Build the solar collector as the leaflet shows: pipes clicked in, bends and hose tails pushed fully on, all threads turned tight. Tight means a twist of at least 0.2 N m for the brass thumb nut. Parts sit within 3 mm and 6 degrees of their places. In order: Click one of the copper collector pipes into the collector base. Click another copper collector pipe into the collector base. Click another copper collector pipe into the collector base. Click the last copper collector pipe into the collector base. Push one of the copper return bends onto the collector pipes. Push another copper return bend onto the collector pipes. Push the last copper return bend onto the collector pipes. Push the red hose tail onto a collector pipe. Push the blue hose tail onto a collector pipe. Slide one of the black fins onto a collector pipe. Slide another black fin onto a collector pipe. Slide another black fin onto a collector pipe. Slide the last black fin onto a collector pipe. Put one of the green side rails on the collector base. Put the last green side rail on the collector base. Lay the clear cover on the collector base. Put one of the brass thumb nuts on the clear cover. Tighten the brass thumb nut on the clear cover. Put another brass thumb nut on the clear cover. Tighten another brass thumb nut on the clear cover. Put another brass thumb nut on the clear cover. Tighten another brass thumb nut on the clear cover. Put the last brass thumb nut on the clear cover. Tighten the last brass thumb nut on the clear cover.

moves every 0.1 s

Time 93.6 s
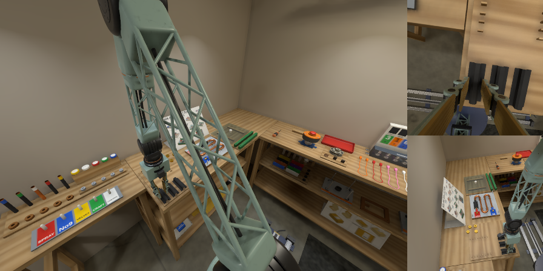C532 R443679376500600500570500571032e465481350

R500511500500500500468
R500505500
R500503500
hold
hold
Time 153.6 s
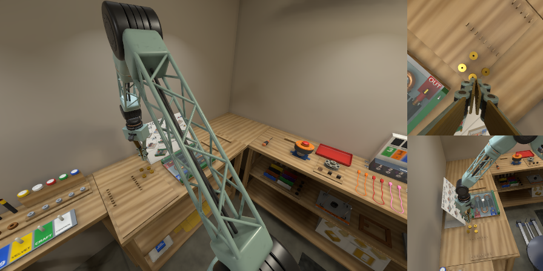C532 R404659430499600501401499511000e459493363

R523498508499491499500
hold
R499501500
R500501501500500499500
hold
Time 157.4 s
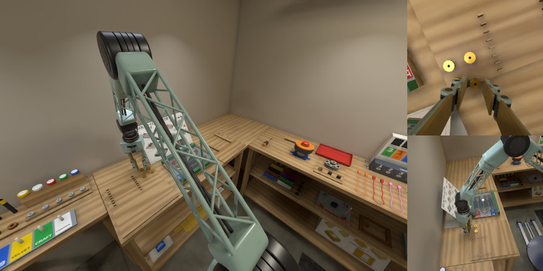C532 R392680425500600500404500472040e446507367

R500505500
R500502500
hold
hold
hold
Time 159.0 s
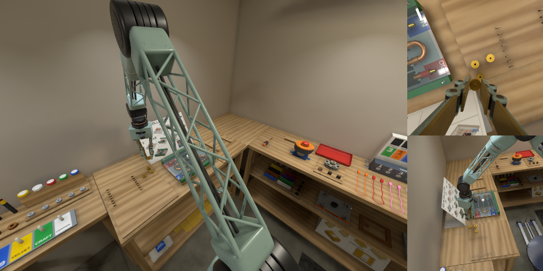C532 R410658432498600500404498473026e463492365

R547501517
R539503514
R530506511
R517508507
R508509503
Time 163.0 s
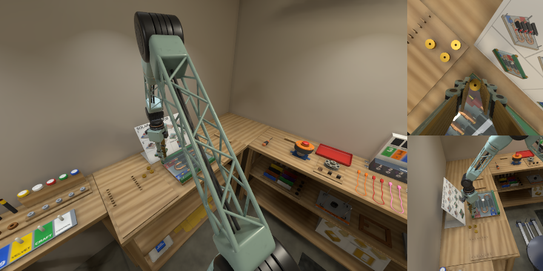C532 R428668443500600501524499597026e470496375

R499502501500542501500
R499502501500542501500
R499502501500542501500
R499502501500542501500
R499502501500542501500
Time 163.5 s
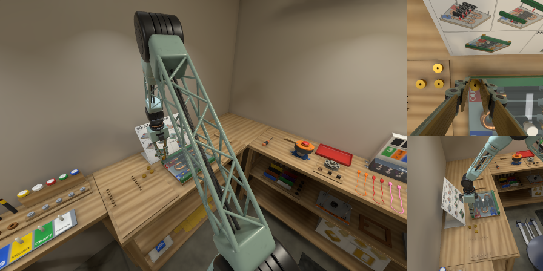C532 R428668443500600501585499553026e470496375

R499502501500541501500
R499502501500541501500
R499502501500542501500
R500502501500542501500
R500502501500541502500
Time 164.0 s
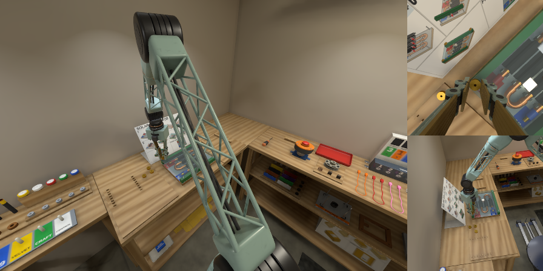C532 R428668443501600500598499479026e470496375

R500502501500541502500
R500502501500542501500
R500501501500542501500
R500501501500541501500
R500501501500541501500
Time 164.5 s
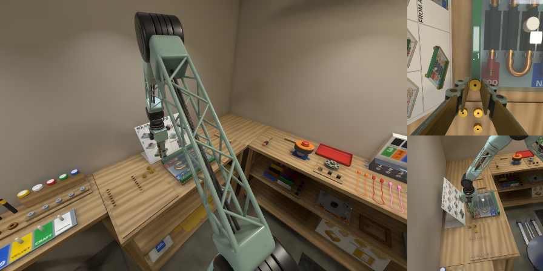C532 R428668443499600500556500417026e471496375

R500501501500542500500
R500501501500542500500
R500501501500541500500
R500501501500541500500
R500501501500541500500
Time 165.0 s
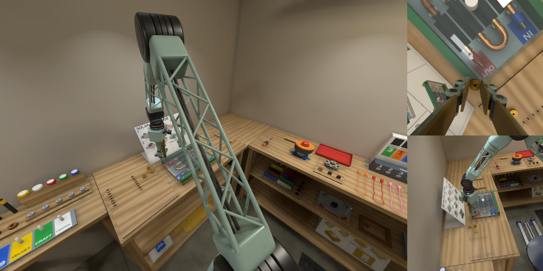C532 R428668443500600500483500402026e470496375

R500501501500541501500
R500501501500541501500
R500501501500532500500
R500501501500516500500
hold
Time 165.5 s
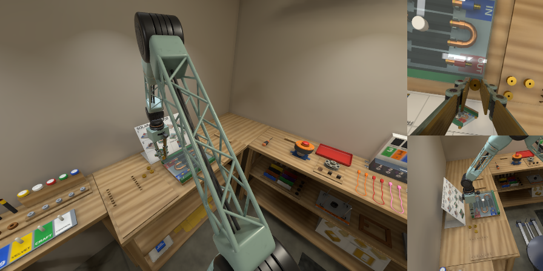C532 R428668443500600500430500429026e471496375

hold
R500500500
hold
hold
R500500500500500500500
hold
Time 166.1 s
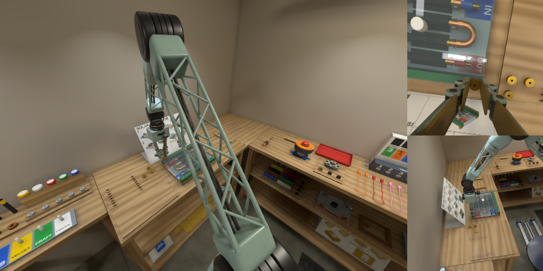C532 R428668443499600501430500429026e471496375

hold
hold
hold
R500500500500497500510
R500500500499483500500
R500501500499469499500
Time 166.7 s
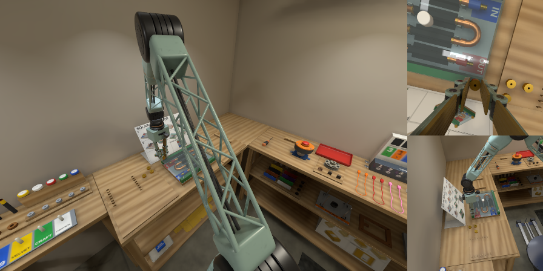C532 R428668443500600500442500418033e471496375

R500501501500462499500
R499500500500460500500
R500500500500459500500
R500500500500459500500
R500500499500459500500
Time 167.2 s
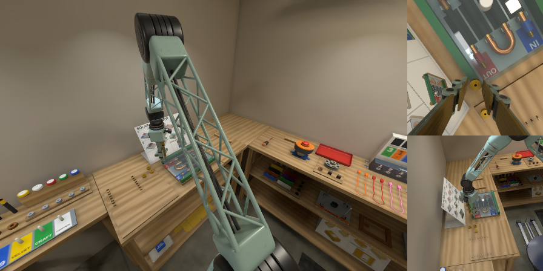C532 R428668443500600500514500401036e470497375

R500500499500459500500
R500500500500459500500
R500500500500459500500
R500499500500458500500
R500499500500459500500
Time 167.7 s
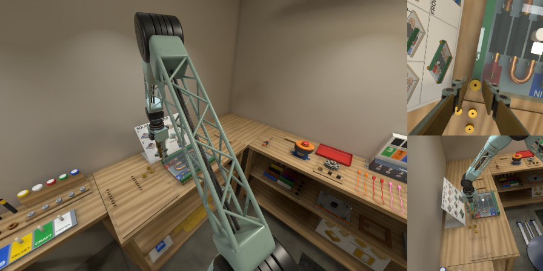C532 R428668443500600500579500439036e470497375

R500500500500459500500
R500500500500459500500
R500500500500459500500
R500500500500458500500
R500500500500458500500
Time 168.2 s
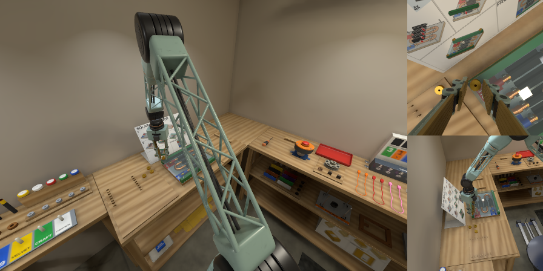C532 R428668443500600500599500512036e470496375

R500500500500459500500
R501500500500459500500
R501500500500459500500
R500500500500459500500
R500500500500459500500
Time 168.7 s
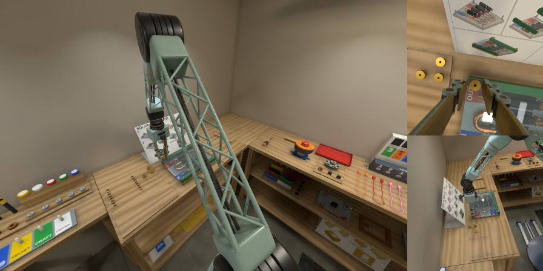C532 R428668443500600500563500578036e471496375

R500500500500459500500
R500500500500459500500
R500500500500458500500
R500501500501458500500
R500500500501459500500
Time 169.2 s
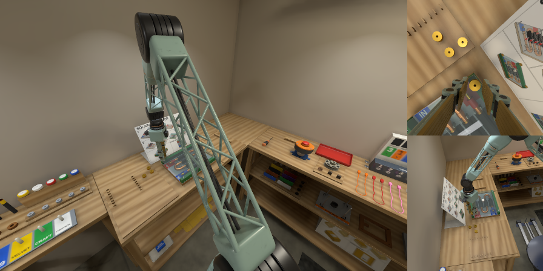C532 R428668443500600500490500599036e470497375

R500500500500459500500
R500500501500459500500
R500500500500459500500
R500500500500459500500
R500500500500458500500
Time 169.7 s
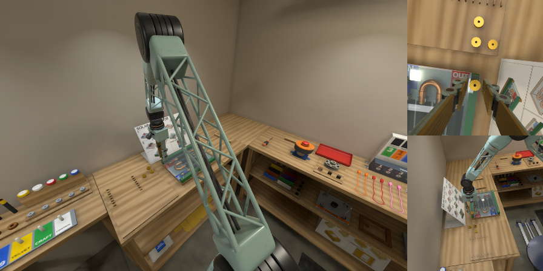C532 R428668443500600500423500564036e470497375

R500500500500459500500
R500500500500459500500
R500500500500459500463
R500500500500469500500
R500500500500481500500
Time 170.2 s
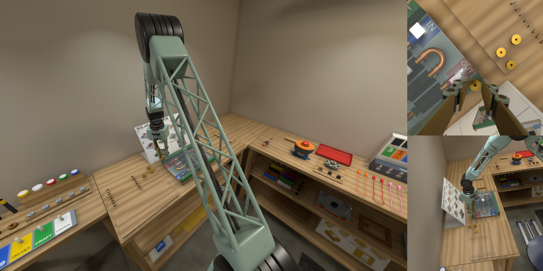C532 R428668443500600500400500503028e470497375

R500500500500491500500
hold
hold
hold
hold
R500500500500517500500
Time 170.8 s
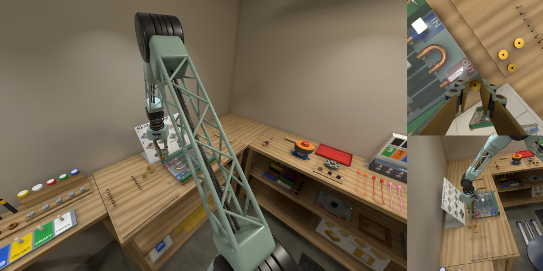C532 R428668443500600500400500500026e470497375

R500500500500534500500
R499500500500541500500
R499500500500540500500
R499500500500540500500
R499500500500540500500
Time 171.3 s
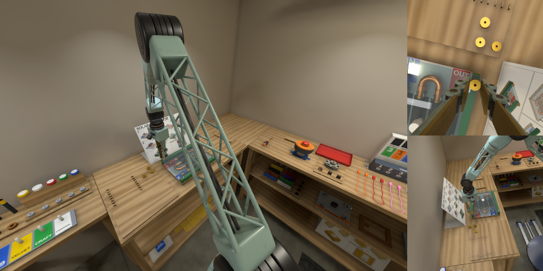C532 R428668443500600500427500568026e470497375

R499500500500540500500
R499500500500540500500
R499500500500541500500
R499500501500541500500
R499500501500540500500
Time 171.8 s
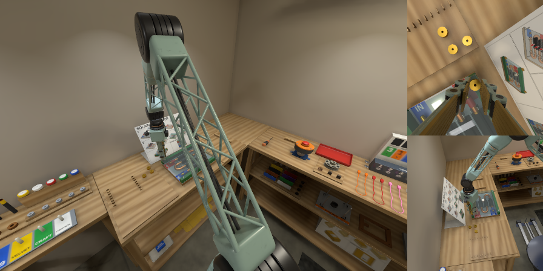C532 R428668443500600500494500600026e470496375

R499500501500540500500
R499500501500540500500
R499500501500541500500
R499500501500541500500
R499500501500540500500
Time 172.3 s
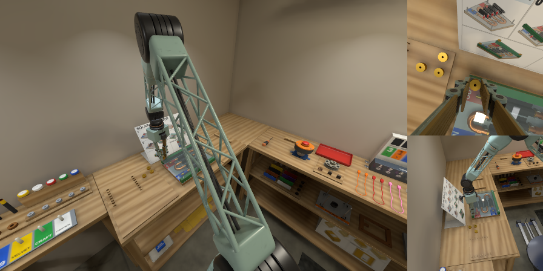C532 R428668443500600500564500577026e470497375

R499500501500540500500
R499500501500540500500
R499500501500540500500
R499500501500541500500
R499500501500541500500
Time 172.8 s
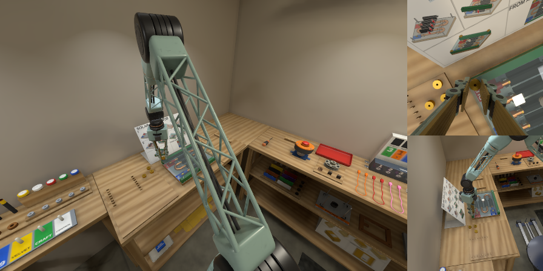C532 R428668443500600500599500512026e470497375

R499500501500540500500
R500500501500540500500
R500500501500540500500
R500500501500541500500
R500500501500541500500
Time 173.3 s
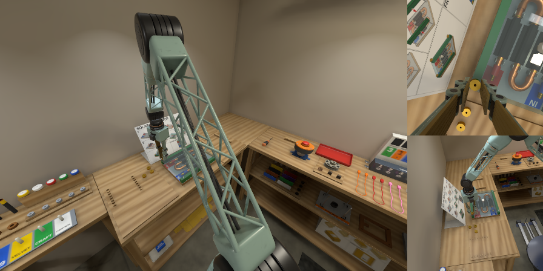C532 R428668443500600500580500440026e470497375

R500500501500540500500
R500500501500540500500
R500500501500541500500
R500500501500541500500
R500500501500540500500
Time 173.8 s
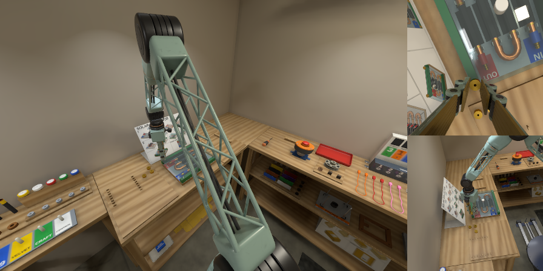C532 R428668443500600500517500402026e470497375

R500500501500540500500
R500500501500540500500
R500500501500540500500
R500500500500540500500
R500500500500541500500
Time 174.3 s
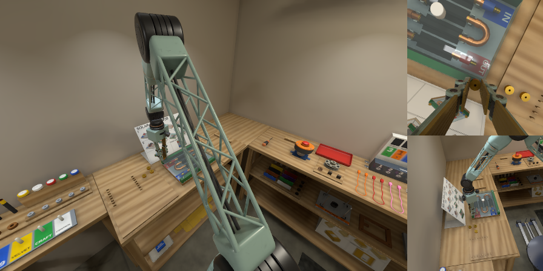C532 R428668443500600500446500416026e470497375

R500500500500530500500
R500500500500514500500
hold
hold
R500500500500482500510
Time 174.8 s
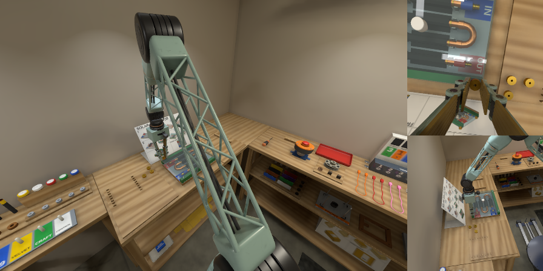C532 R428668443500600500432500427026e470497375

R500500500500465500500
R500500500500459500500
R500500500500459500500
R500500500500458500500
R500500500500458500500
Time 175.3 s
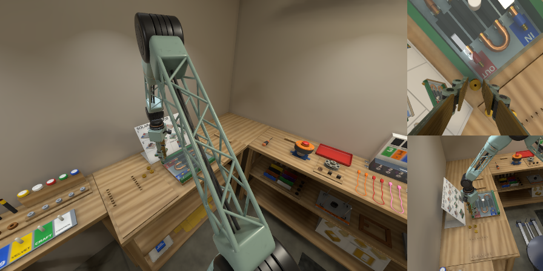C532 R428668443500600500502500400036e470497375

R500500500500459500500
R500500500500459500500
R500500500500459500500
R500500500500459500500
R500500500500459500500
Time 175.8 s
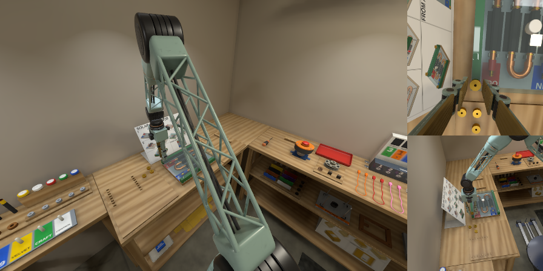C532 R428668443500600500571500429036e470497375

R500500500500459500500
R500500500500459500500
R500500500500459500500
R500500500500459500500
R500500500500459500500
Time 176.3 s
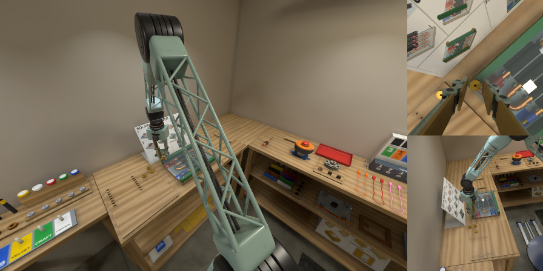C532 R428668443500600500600500499036e470497375

R500500500500459500500
R500500500500459500500
R500500500500459500500
R500500500500459500500
R500500500500459500500
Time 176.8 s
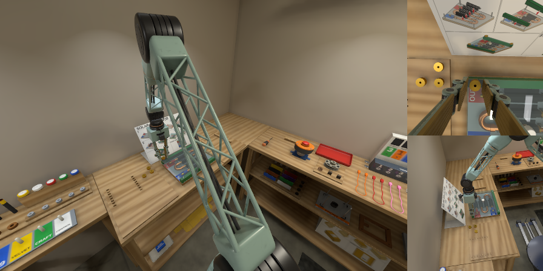C532 R428668443500600500573500569036e470497375

R500501500500459500500
R500501500500459500500
R500500500500459500500
R500499500500459500500
R500500500500459500500
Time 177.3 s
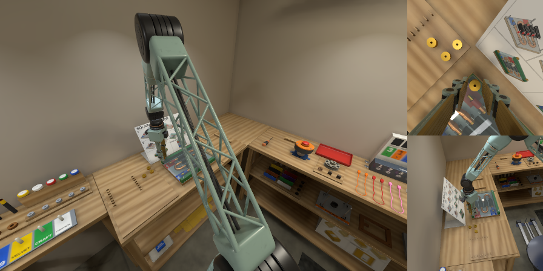C532 R428668443500600500505500600036e470497375

R500500500500459500500
R500500500500459500500
R500500500500459500500
R500500500500458500500
R500500500500458500500
